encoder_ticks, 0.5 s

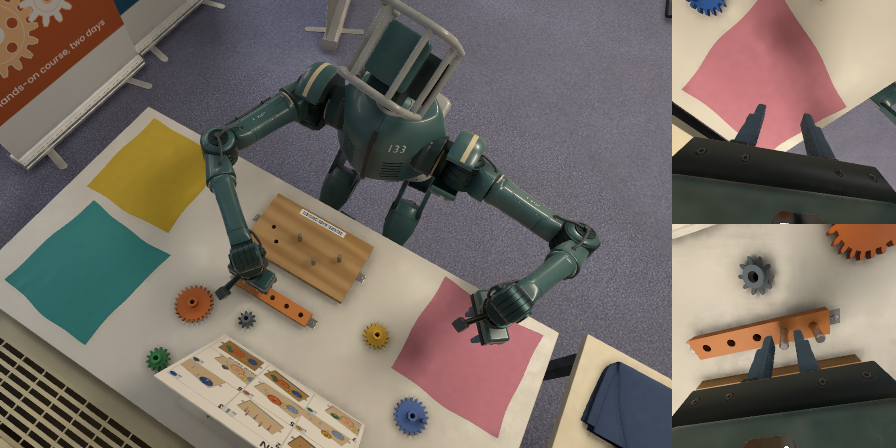R joints 95 20 -93 72 -85 90 52, 547 -90 855, 0 1 -100, 0 -100 -1, 28. L joints 115 80 -94 104 -81 108 -29, 382 427 955, 1 -1 -100, -81 -58 0, 50. Torso joints 259. Base. Camera 763 208 1955, -39 -17 -90, -51 86 6
3132,2275,986,2870,1086,3071,2641,28,3353,2962,981,3234,1132,3280,1717,50,259,0,0,2048

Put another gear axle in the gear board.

3126,2275,984,2870,1082,3064,2641,28,3353,2962,981,3234,1132,3280,1717,50,259,0,0,2048
